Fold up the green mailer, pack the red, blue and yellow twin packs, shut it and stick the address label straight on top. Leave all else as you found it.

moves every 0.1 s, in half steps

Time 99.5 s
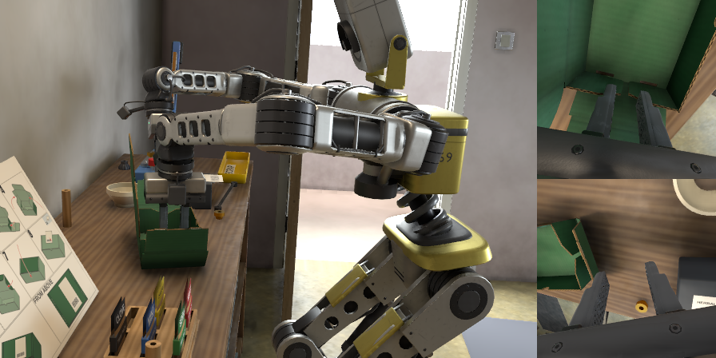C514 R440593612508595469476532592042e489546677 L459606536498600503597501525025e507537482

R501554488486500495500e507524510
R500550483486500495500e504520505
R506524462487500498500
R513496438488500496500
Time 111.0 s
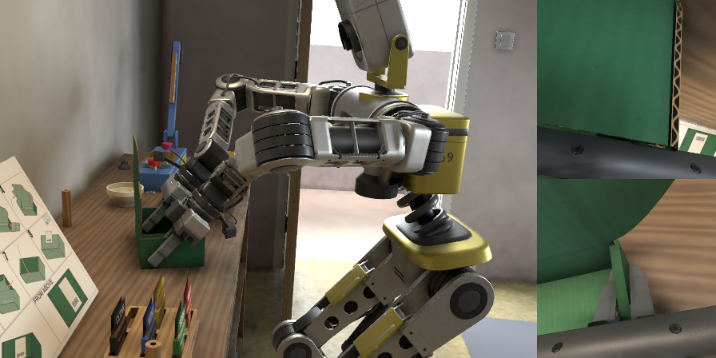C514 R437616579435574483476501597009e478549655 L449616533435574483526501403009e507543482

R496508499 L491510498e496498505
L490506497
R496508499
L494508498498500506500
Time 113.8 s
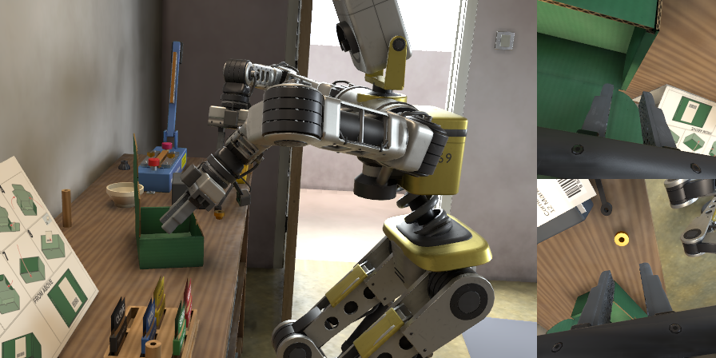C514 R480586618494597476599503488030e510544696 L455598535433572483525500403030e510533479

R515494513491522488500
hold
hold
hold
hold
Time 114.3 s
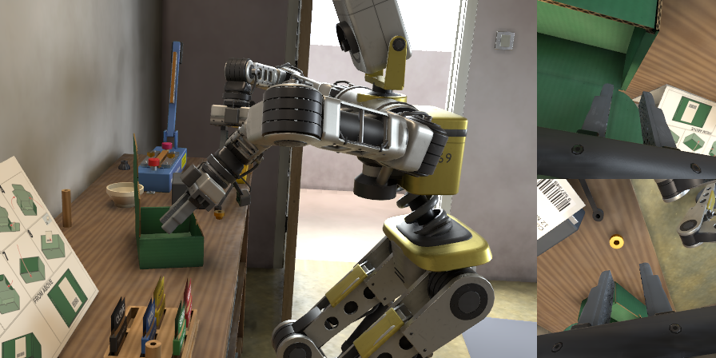C514 R482585619496597475598500482030e513545698 L455599535433572482525500403030e510533479

hold
R502500501 L502498501
hold
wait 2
L503470492506502492500
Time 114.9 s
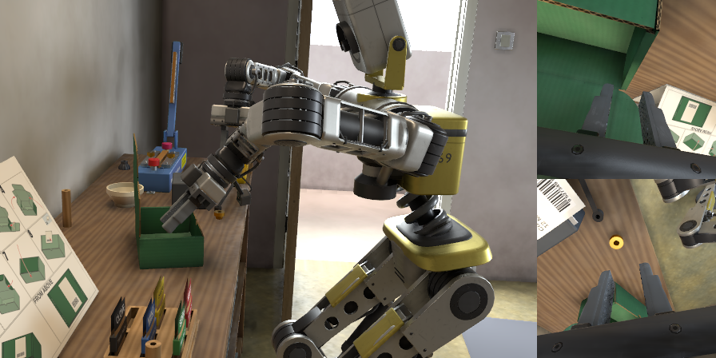C514 R482585619496597475598500482030e514545698 L455598535433572482525500403030e510532479

L509446484516504482500
L519450467530508463500
L527466453542512446500
L529468447551514441500
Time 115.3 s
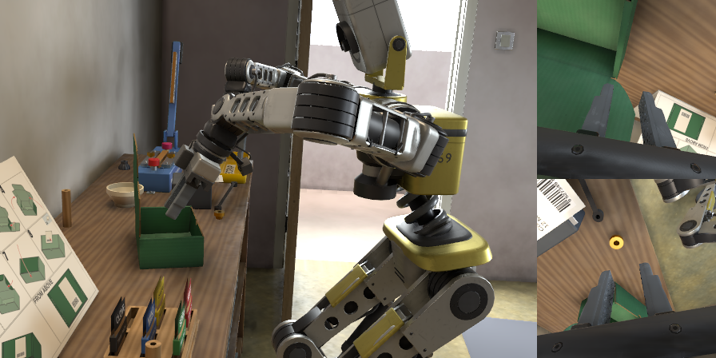C514 R482585619496597474598500482030e514545698 L459589528454589502522514403030e524530467

L532466447553510442500
L531470434542490449500
L529476420526466457500e537506477
L524484411505446469500e536496482
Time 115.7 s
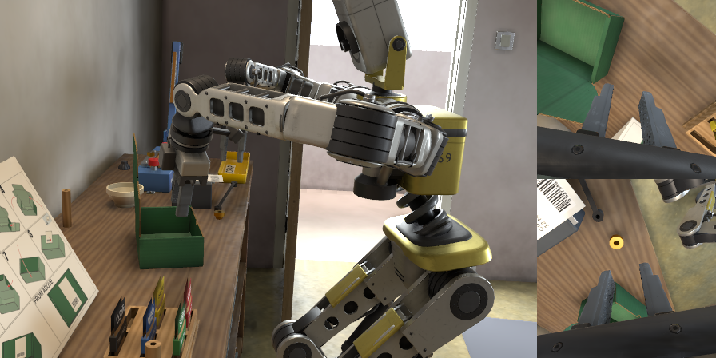C514 R482585619496597475598500482030e514545698 L465582513486594530538533414030e534534459

L520492408492434477500e536490484
L519496407487428481500
L517494406484426481500
L517494406484428481500
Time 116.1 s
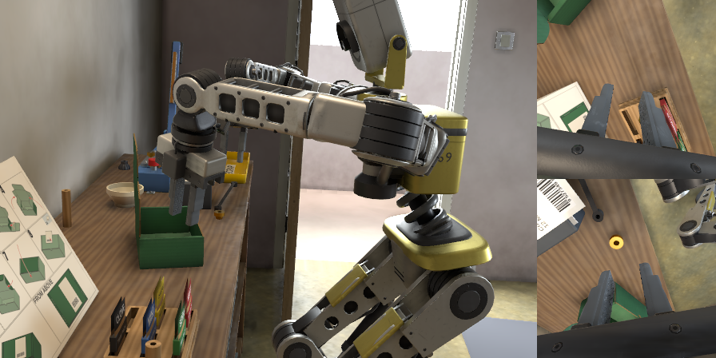C514 R482585619496597475598500482030e514544698 L470580493489598516581518444030e542532456

L519496407483428483500
L521508411485430484500
L518520421486438485500
L512548447491458488500e504506498
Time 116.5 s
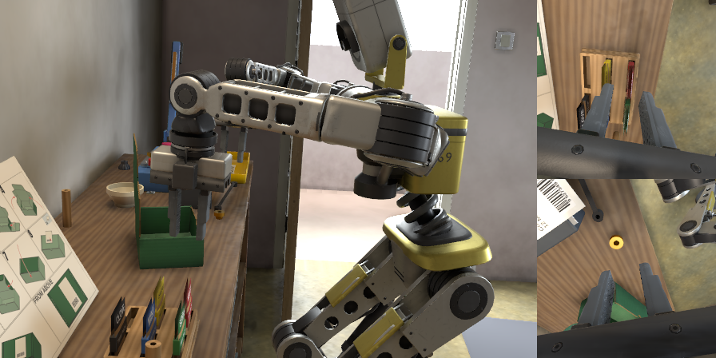C514 R482585619496597475598500482030e514544698 L474581474497600502599503490030e545533455

L505566474496480495500
L502546491498494499500
L501516498498498499500
hold
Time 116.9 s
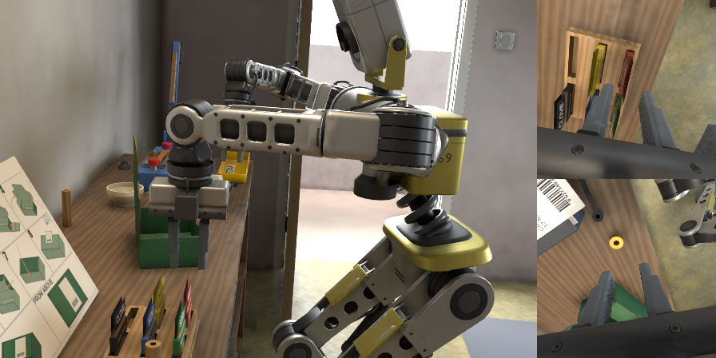C514 R482585619496597475598500482030e514545698 L475591470500600500600500500030e545535454

hold
hold
L499524502500500500497
L499550502
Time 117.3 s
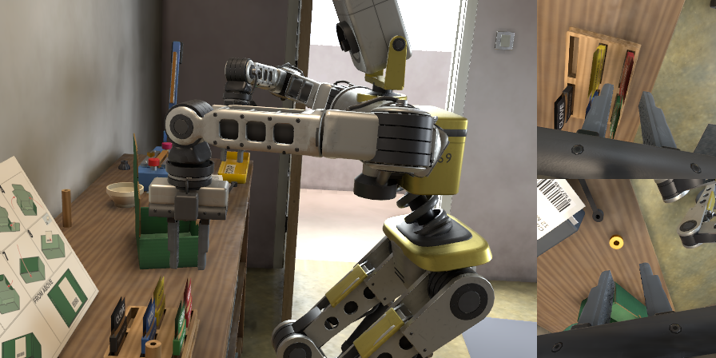C514 R482585619496597475598500482030e514545698 L474592471500600500600500500027e545535454

L498562499500500500497
L500556500
L500536500500500500497
hold
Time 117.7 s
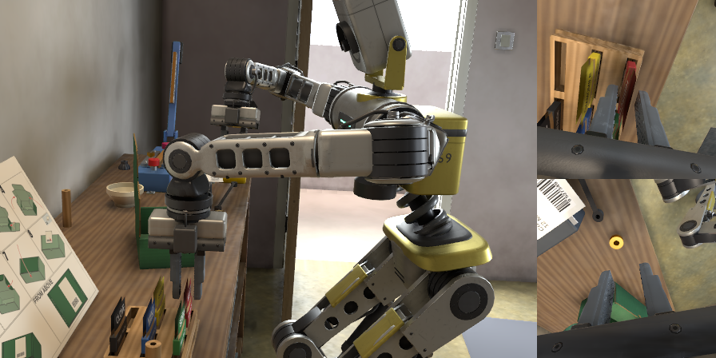C514 R482585619496597475598500482030e514545698 L474604470500600500600500500021e544539454

L500500500502500501497
hold
L500500500500500500497
hold
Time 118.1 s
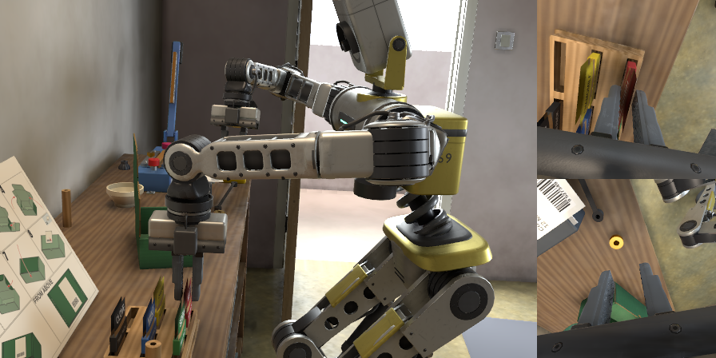C514 R482585619496597475598500482030e514545698 L474604470500600500600500500015e544539454

L500500500500500500497
hold
L500500500500500500497
hold
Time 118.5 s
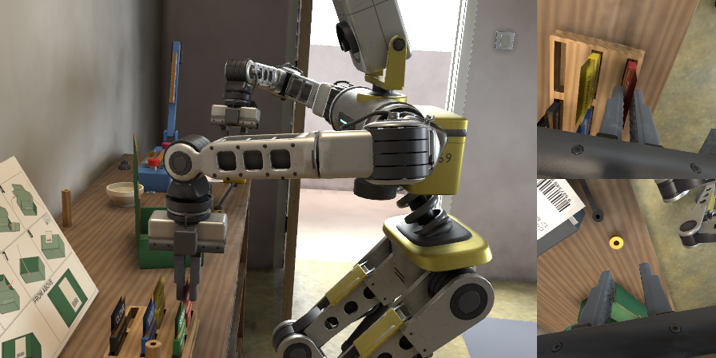C514 R482585619496597475598500482030e514545698 L474604470500600500600500500009e544539454

L500500500500500500497
hold
hold
L500470500
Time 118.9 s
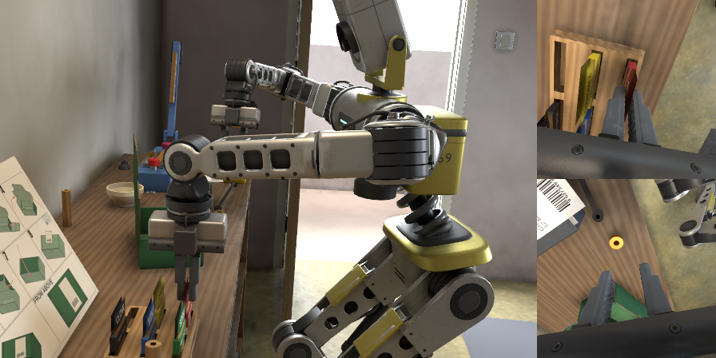C514 R482585619496597475598500482030e514545698 L474604470500600500600500500007e544539454

L500436500
L500404500e504466505
L500390503500504500500
L496400522502518504500
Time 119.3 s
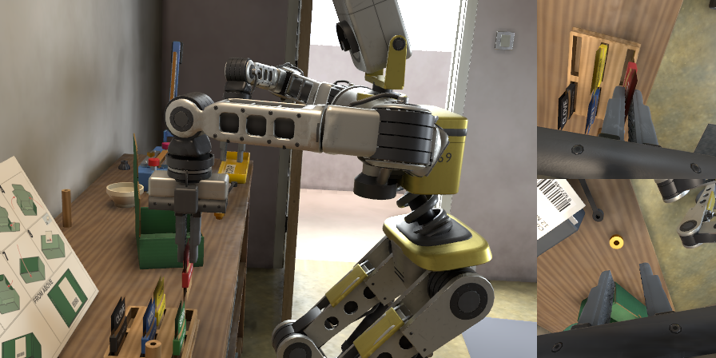C514 R482585619496597475598500482030e514544698 L474585471500600500600500499006e545533455

L491428543506536509500
L485468561511554513500
L484500573514564515500
L485516578514568515500
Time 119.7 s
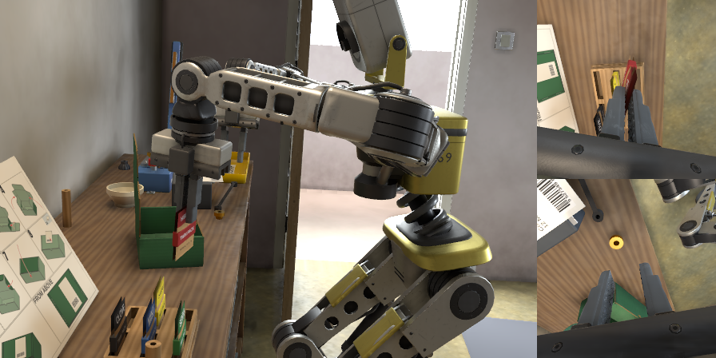C514 R482585619496597475598500482030e514544698 L472576483492599509593510464006e544532455

L483516580514568518500e488504503
L485514581514568518500
L486512579514568518500
L487514582514568518500
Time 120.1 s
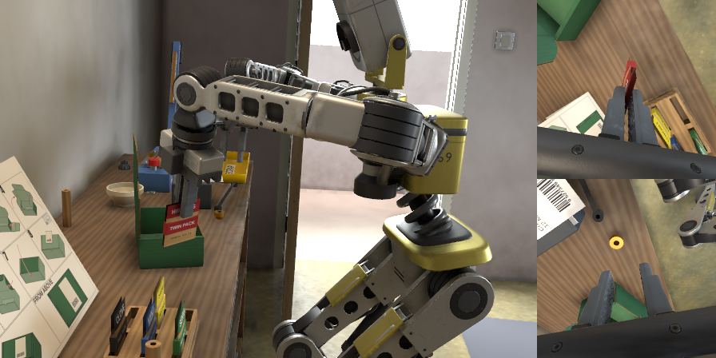C514 R482585619496597475598500482030e514544698 L468579500488596524561526425006e540533456

L484514585515566516500
L480516595520552517500
L475518605524534515500e457512521
L470518615529518511500e455514524
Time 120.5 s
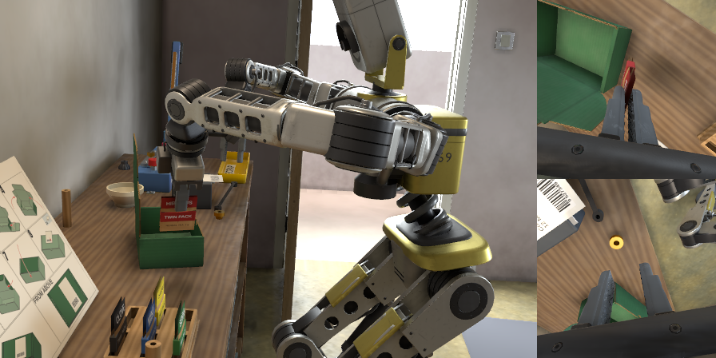C514 R482585619496597475598500482030e514544698 L465582518489591539527541413006e531536460

L466518617530506510500e454520526
L465520616531500508500e451528529
L466518614531498508500e451530533
L470514597528498506500
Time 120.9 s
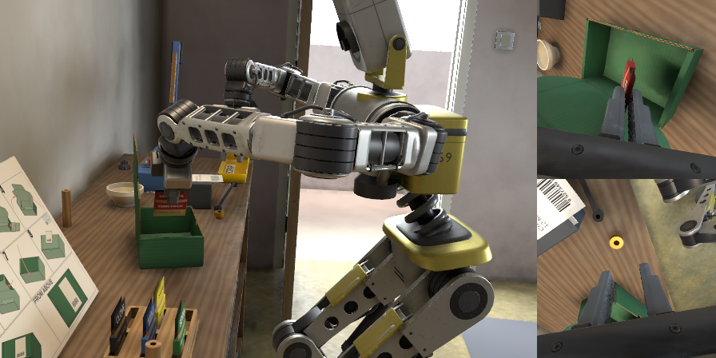C514 R482585619496597475598500482030e514544698 L457587546485578561518563424006e520541467

L477510575522498504500
L486504539512498504500
L496502512
hold
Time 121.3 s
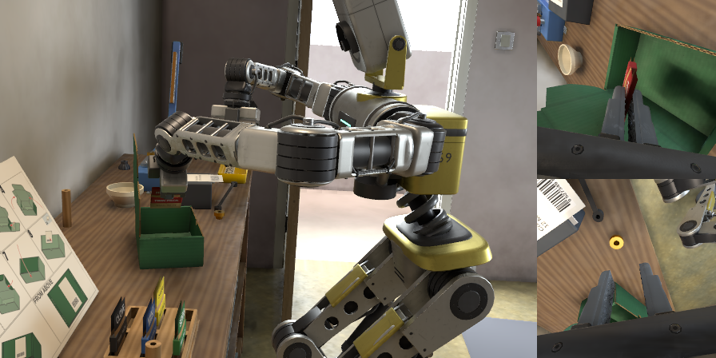C514 R482585619496597475598500482030e514545698 L453588557483571569517571431006e516545470

hold
L498530503
L497560508
L497574510
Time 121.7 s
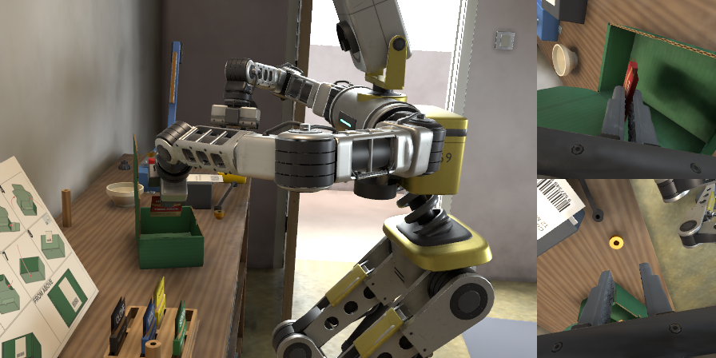C514 R482585619496597475598500482030e514545698 L453595557483571569517571431006e515548471

L498572509
L498558506e495522506
L499540502e496514505
L500522500e499508502
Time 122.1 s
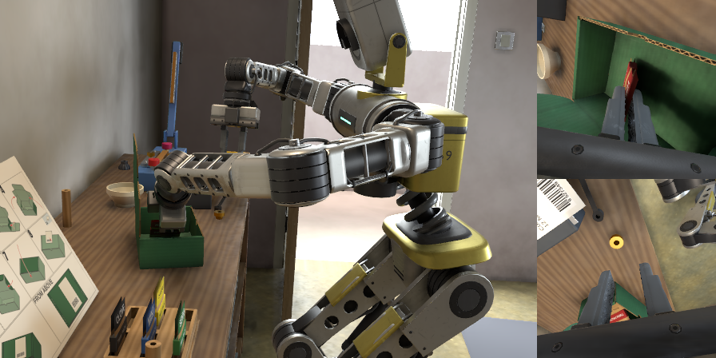C514 R482585619496597475598500482030e514544698 L453607559483571569517571431006e514554472

hold
hold
hold
L500500500500500500540
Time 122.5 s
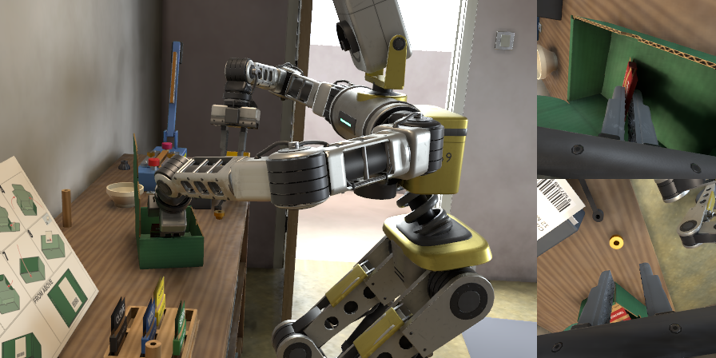C514 R482585619496597475598500482030e514544698 L453608559483571569517571431006e514554472

L500500500500500500540
L500500500500500500532
hold
L500500500498500499500
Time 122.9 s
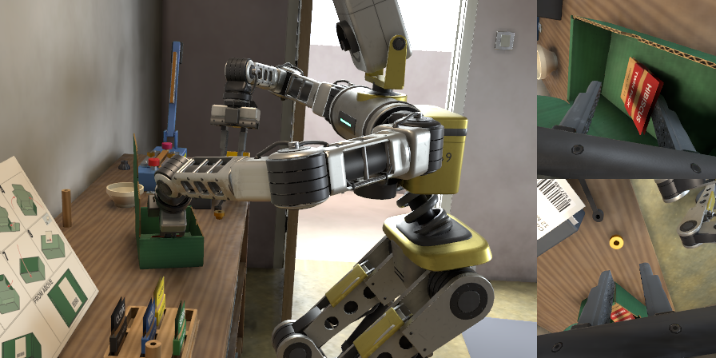C514 R482585619496597475598500482030e514544698 L453608559483571569517571431056e514554472

L500502500486500495500
L501504498473500493500
L501506496468500493500
L500512493466500492500
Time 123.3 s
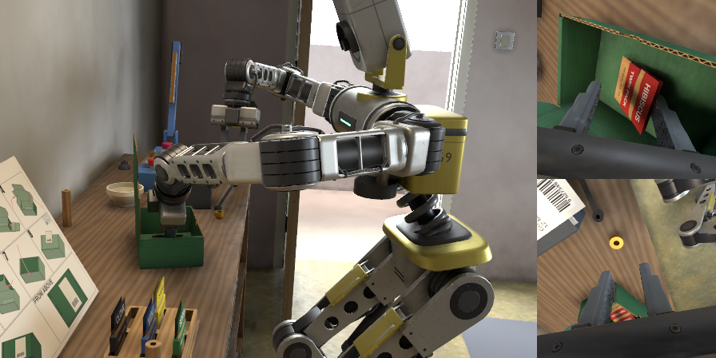C514 R482585619496597475598500482030e514544698 L453609559486580559519561423056e510548477

L501518488466500492500
L504520488466500492500
L505518484466500492500e478464543
L503508482469500492500e480468540
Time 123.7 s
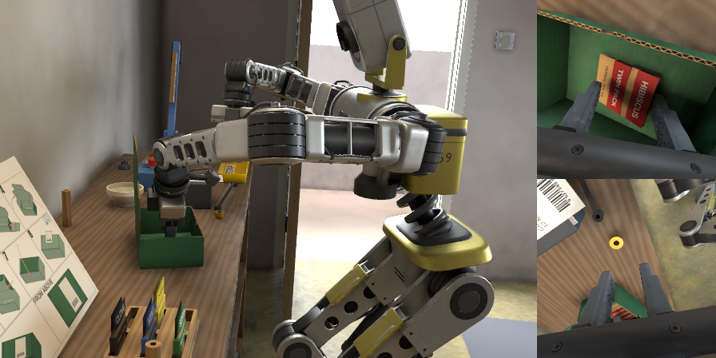C514 R482585619496597475598500482030e514545698 L454613556491594534522535409056e505541485

L501480488479500495500
L501458496
L503468500
L500488500
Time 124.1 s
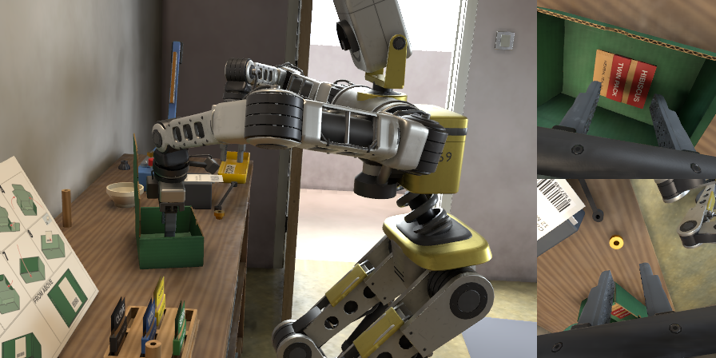C514 R482585619496597475598500482030e514544698 L454608554493597525523526406056e504536488

hold
hold
L502464501500500500475
L504428495
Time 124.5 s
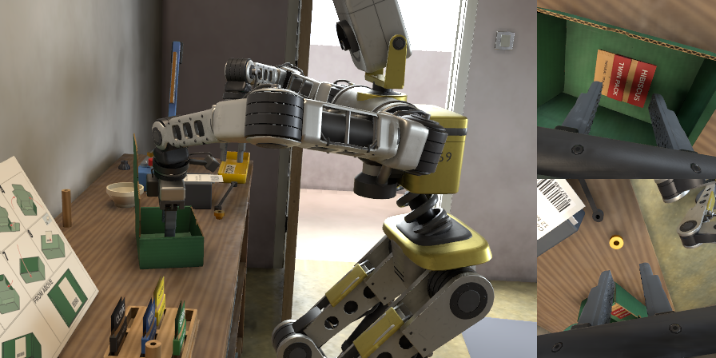C514 R482585619496597475598500482030e514544698 L454605554494597525523526406038e504535488

L512412464504500501500
L521418424507500500500e558470431
L532436389510500503500e580486408
L539454370512498501500e595502401
